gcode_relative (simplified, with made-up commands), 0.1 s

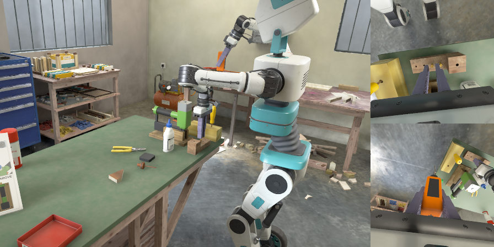R 428 -194 1166, 42 7 -91, -17 99 0, 42. L 385 84 823, 0 0 -100, 5 100 0, 19. Base. Camera -213 1430 1429, 43 -83 -35, -88 -48 5

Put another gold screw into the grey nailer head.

T1 G91 G1 X0.0 Y0.0 Z0.0 A0.0 B0.0 C0.0 S31.9
T2 G91 G1 X0.0 Y-0.1 Z-4.6 A0.0 B0.0 C0.0 S15.7
